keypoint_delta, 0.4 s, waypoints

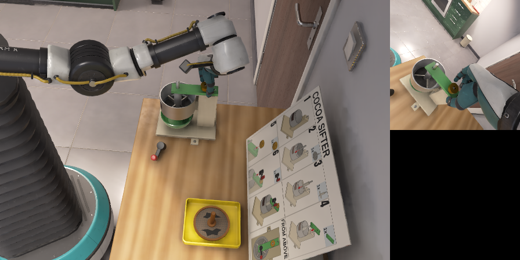R 60 741 731, 0 100 0, -28 0 96, 29, tips 15 17 124, 15 77 125, 6 44 74, -10 40 66, -21 39 59. Base. Camera 924, 3 79 61, 100 -4 0

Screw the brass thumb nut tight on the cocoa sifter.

R500500500492500528508500472t500513500i500486500m500500500r500500500l500500500 B500500500
